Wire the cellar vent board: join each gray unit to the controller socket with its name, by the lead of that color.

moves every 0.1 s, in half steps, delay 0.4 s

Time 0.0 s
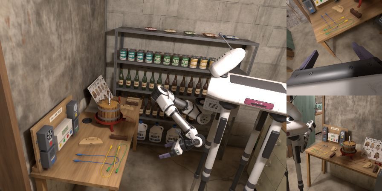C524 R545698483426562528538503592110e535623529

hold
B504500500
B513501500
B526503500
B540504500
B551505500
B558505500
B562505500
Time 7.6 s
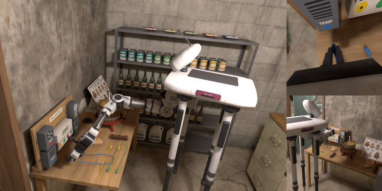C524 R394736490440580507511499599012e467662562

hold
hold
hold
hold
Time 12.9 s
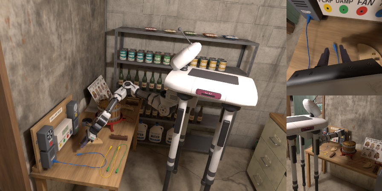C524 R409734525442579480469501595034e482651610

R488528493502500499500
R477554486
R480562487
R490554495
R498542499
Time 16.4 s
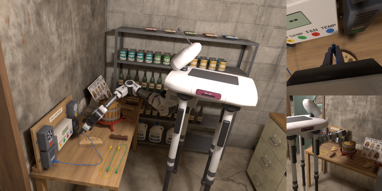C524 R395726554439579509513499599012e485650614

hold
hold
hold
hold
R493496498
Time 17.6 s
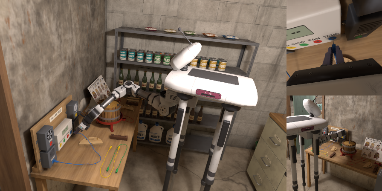C524 R391726554439579508512500599012e483650613

R474498504
R476498503
hold
hold
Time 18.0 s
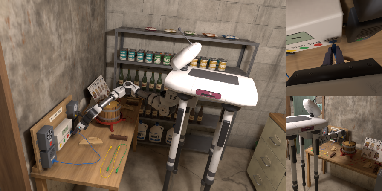C524 R387726554440579508512500599012e482651611

R492498502
R498498501
R502498499
R504498499
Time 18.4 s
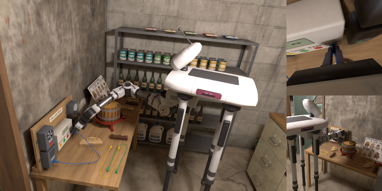C524 R386726554441580508512500599012e482651610

R504498499
hold
hold
R502498499500500500522
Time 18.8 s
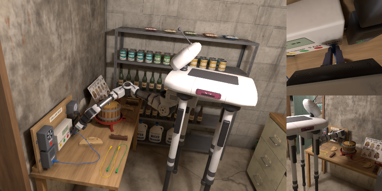C524 R386726554439579508512500599012e482651611

hold
R500498500
hold
hold
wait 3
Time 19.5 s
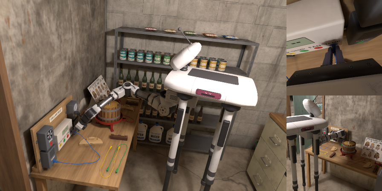C524 R386726554439579508512500599017e482651611

R514482498
R529466493500498500500
R550464477500488500500e520464519
R567476457500476500500e523466520
R577490442499468498500e520478519
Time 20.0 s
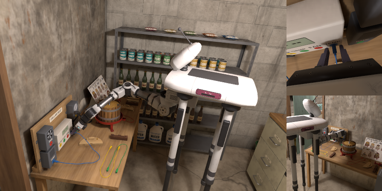C524 R387724554439579508512500599034e483650612

R579502437499464498500e518488518
R579508435501462498500
R581510434501462498500
R581510434499462498500
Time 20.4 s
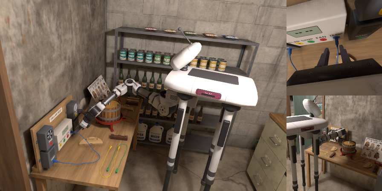C524 R398719548438579500500500600034e487644616

R581508434499462498500
R581508434499462498500e502492499
R583508434501462498500
R583508434501462498500
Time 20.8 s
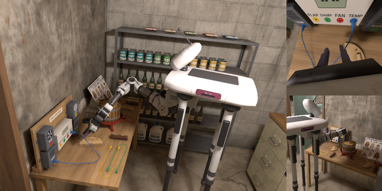C524 R417721532442580482470499595034e490643619

R583508436499462498500
R583508436499462498500
R583508436501462498500
R583508436502462499500
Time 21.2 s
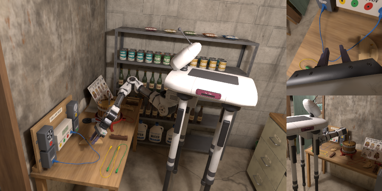C524 R433722520449580469448499585034e489641618

R581512436502462499500
R572526439499466498500
R557542448499472498500
R531550464499484498500
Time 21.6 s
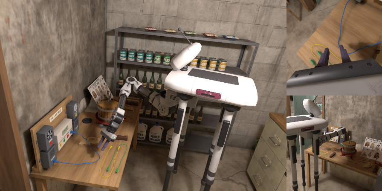C524 R450723507460581457426500567034e486641614

R507546481500494500500
R498528494
R498510499
hold
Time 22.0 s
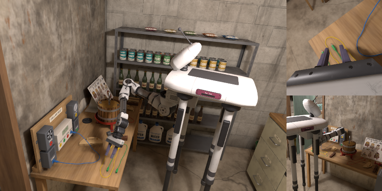C524 R464730495472581449413500549034e480647607

hold
R493514498500490500491
R488530493500478500500
R485538492500474500500
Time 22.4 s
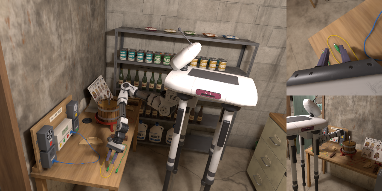C524 R464735493472581449412500548034e479651606

R488540493501476498500
R493540496501484498500
R498540499500494500500
R500536500
